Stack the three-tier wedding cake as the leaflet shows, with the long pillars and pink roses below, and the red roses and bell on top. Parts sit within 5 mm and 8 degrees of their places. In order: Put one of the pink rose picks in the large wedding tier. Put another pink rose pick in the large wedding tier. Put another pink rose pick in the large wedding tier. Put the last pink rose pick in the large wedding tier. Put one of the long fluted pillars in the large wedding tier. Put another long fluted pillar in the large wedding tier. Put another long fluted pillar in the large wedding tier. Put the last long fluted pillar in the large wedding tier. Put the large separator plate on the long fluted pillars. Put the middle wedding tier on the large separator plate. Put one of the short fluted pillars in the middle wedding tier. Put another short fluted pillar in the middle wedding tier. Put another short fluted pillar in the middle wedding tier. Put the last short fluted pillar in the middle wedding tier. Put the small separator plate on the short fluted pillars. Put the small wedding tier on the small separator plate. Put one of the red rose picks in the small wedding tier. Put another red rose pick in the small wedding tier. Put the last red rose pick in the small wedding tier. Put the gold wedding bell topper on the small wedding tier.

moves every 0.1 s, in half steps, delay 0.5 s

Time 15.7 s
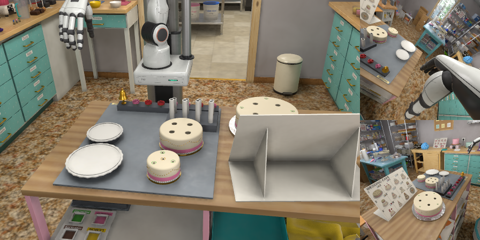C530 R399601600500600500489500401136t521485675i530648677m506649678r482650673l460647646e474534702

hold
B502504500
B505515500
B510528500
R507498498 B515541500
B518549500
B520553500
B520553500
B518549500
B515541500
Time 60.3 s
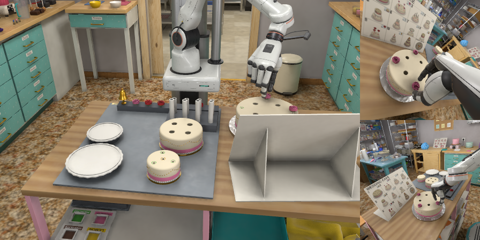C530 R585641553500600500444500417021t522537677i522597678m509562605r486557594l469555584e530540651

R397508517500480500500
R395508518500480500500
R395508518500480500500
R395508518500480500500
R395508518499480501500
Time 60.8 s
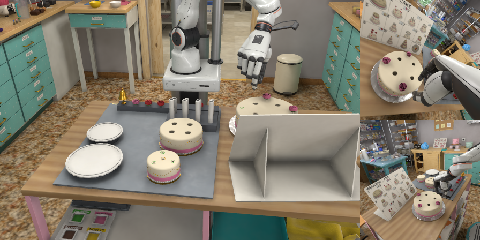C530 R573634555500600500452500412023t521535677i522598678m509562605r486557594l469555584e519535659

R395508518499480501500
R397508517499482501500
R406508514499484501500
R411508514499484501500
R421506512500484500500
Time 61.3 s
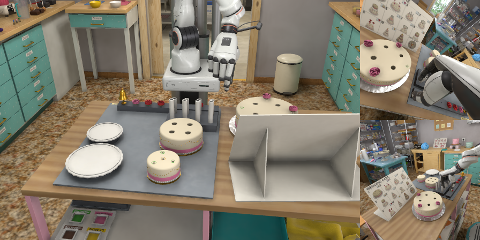C530 R544637559501600501471501404024t522535677i521598678m509562606r486557594l469555584e505533677

R427506512501486501500
R430506512500486503500
R430506512500486503500
R430506512499486501500
R428508510500486500500
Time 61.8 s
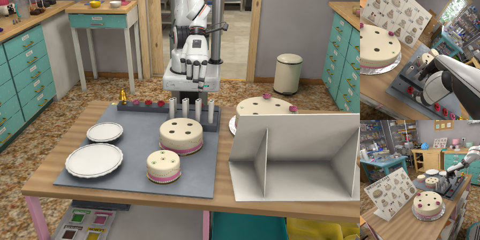C530 R518639563501600500489500401024t522535677i521598678m509562606r486557594l469555584e504534690

R423508513501486501500
R421508512500484503500
R414508514500482503500
R403510514501480501500
R396512516501480501500
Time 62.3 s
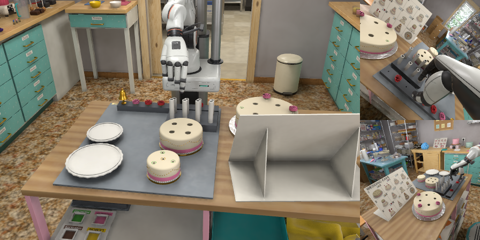C530 R499641566501600500503500400024t522535677i521598678m509562606r486557594l469555584e509535691

R396512516501480501500
R402512516501480501500
R406512514501480501500
R423510513501484501500
R445506510501488501500
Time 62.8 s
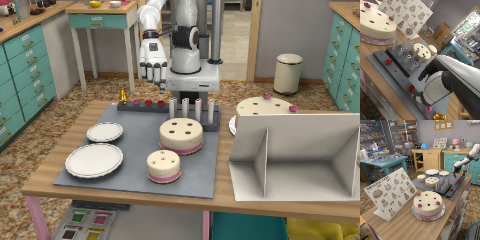C530 R476643569501600500520499402024t522535677i521598678m509562606r486557594l469555584e509533681

R471502506
hold
hold
hold
hold
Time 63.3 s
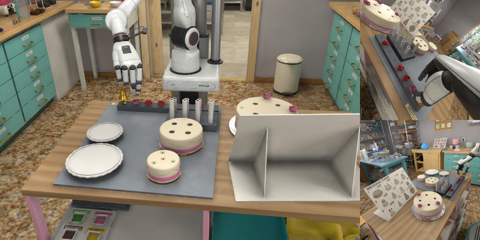C530 R450646573501600499537499407024t522535677i521598678m509562606r486557594l469555584e497534666

hold
R503500500
R504500501
R501500501500498500500
hold
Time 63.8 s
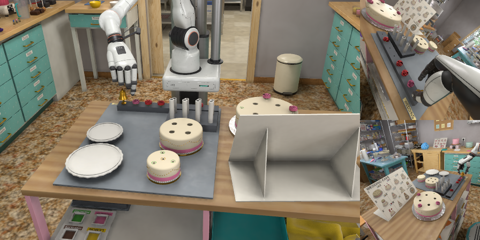C530 R446647574500600500539500408024t522535677i521598678m509562606r486557594l469555584e494534664

hold
R501498501
hold
hold
hold
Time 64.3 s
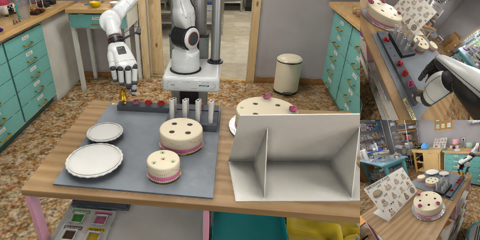C530 R446647574500600500540500408024t522535677i521598678m509562606r486557594l469555584e494534664

R511512497
R522526491
R522538491
R515544495
R507540498
R503528500
R501514501
hold
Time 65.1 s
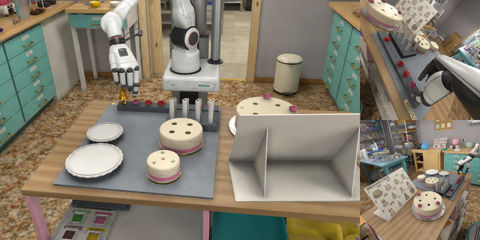C530 R448650573500600500540500408024t522535677i521598678m509562606r486557594l469555584e494535664

hold
Rt500503500i500497500
Rt500505500i500495500
Rt500505500i500495500
Rt500505500i500494500
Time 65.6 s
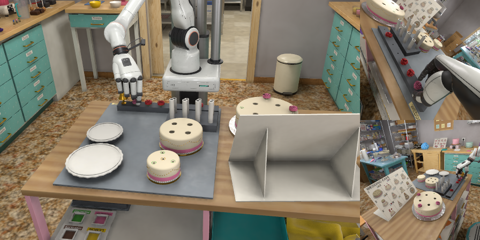C530 R450659572500600500540500408024t522535677i521598678m509562606r486557594l469555584e491535660

Rt500504500i500494500
Rt500504500i500498500
Rt500500499i500497499
Rt500504499i501494498m500500498r500500498l501500499
Rt500508498i501490498m500499495r500500496l501501496
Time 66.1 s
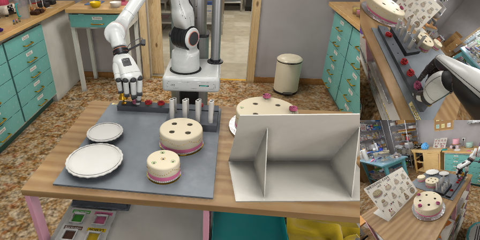C530 R450659572500600500540500408018t522539677i522594678m509562605r486557594l469555584e491535660

Rt500510498i501489498
Rm500500495r500500496l501501496
Rm500500495r500500496l501501497
Rt501510498i502490497r499500496l501501497
Rm500500496r499501496l500501497
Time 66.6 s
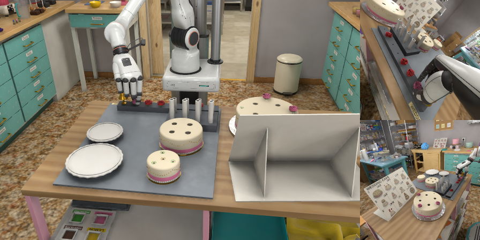C530 R450659572500600500540500408014t522541676i522591678m509562605r486557594l469555584e491535660

Rm500500496r500501496l500501497
R500498503
R501492501m500500496r500501496l500501497
R501484501
R500470500m500501497r499501497l500501498
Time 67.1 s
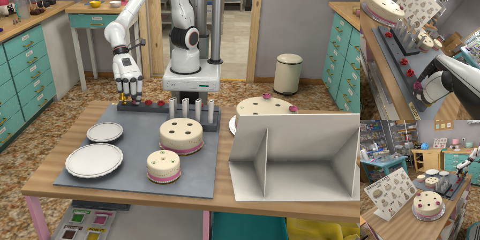C530 R450658572500600500540500408012t522542677i522590678m510562597r486557587l470557578e491535660

R501460501
R514446499m499502498r499502498
R531436496
R560446490500502500500
R586462486
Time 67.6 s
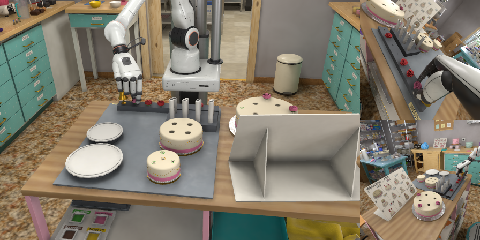C530 R450657572500600500540500408012t522543677i522590678m510562592r486559582l469559574e492535661

R601472484
R604472484
R605472482501502499500
R607472484
R607474481
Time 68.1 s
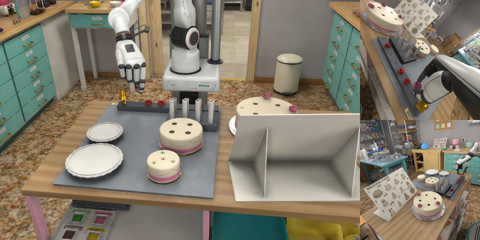C530 R458643570500600499539500408013t522543677i522590678m509564589r485560580l469559573e500533669

R605478480497500497500
R606482475
R606486470
R603490464499502499500
R604494460
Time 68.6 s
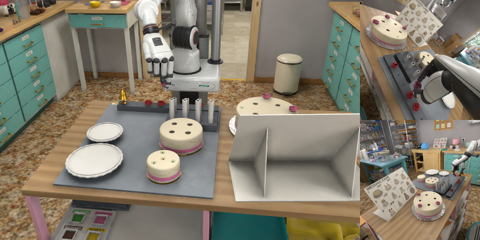C530 R486636566499600501538501408013t522543677i522590678m509564589r485560580l469559573e508533681

R601498457
R598504454
R598508449
R595512443497502497500
R587516444
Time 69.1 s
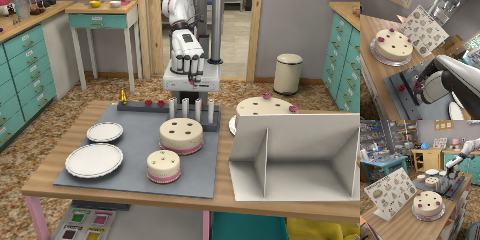C530 R515631558499600501537501407013t522542677i522590678m509564589r485560580l469559573e506533683

R577518448
R558516461
R536510473
R514504488
hold
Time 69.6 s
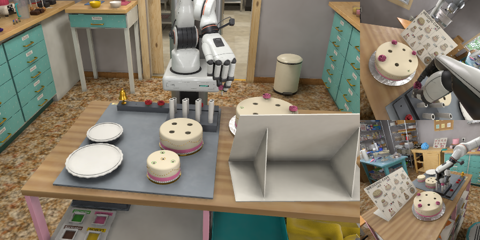C530 R542633545499600501536502407013t522542677i522590678m509564589r485560580l469559573e507533668

hold
hold
R497500500
hold
hold
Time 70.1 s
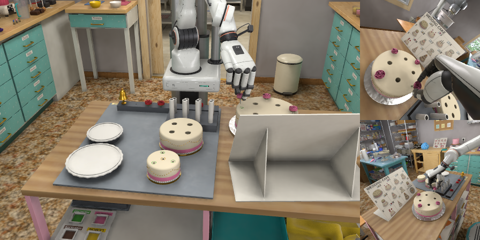C530 R556636535499600501536501407013t522542677i522590678m509564589r485560580l469559573e511535656

hold
Rt502510497r500501499
hold
hold
hold
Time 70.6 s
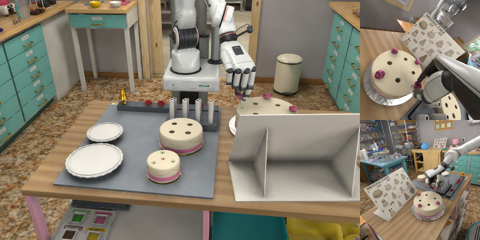C530 R556636535500600500536500407013t522542677i522590678m509564589r485560580l469559573e511535656

hold
R497496503
R494496503
hold
hold
hold
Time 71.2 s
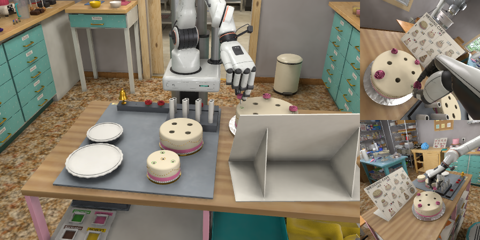C530 R556636535500600500536500407013t523543676i522590678m509564589r486561579l469559573e511535656

R501500501
R504504498
R504506496
R503506497
R503504497
R501506499
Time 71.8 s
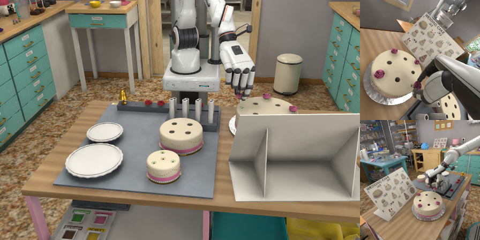C530 R556636535500600500536500407013t523543676i522590678m509564589r486561579l469559573e511535656

R500508500
R499510501
R499508501
R499508501
R499508501
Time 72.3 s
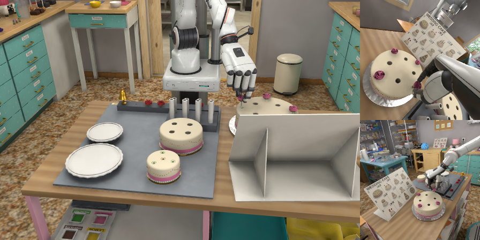C530 R557638534500600500536500407013t523543676i522590678m509564589r486561579l469559573e512536654

R497508503t500510498
R497508503
R499508501
R499508501
R499508501
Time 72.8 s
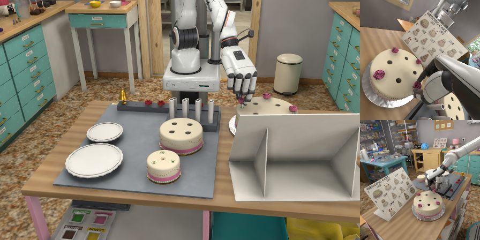C530 R557641534500600500536500407013t523542676i522590678m509564589r486561579l469559573e512536653

R497506500t500505499i501495499
Rt500500499i500499500
Rt500499500i500501500
Rt500499500i500502500
Rt500498500i500502500
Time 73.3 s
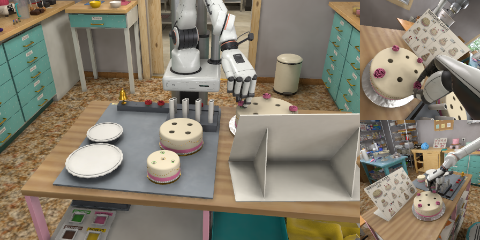C530 R557644534500600500536500407013t523542677i522590678m509564589r486561579l469559573e513536652

Rt500497500i500503500
Rt499496500i499504500m500498506r500498505l501498503
Rm500499506l501497505
Rm500499511r500498510l501497508
Rm500500507r500499507
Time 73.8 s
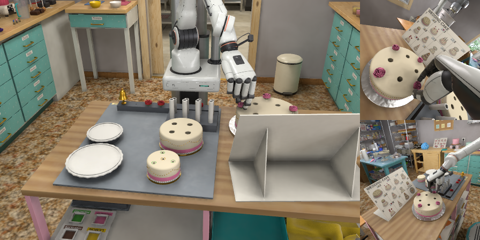C530 R557645533500600500536500407016t523540677i522592678m509564589r486561579l469559573e513536652

Rm500501506r500500505l500500504
Rm500500503r500500503l500500502
Rm500500503r500500503l500500503
Rm500500503
Rm500500503r500499502l501500502
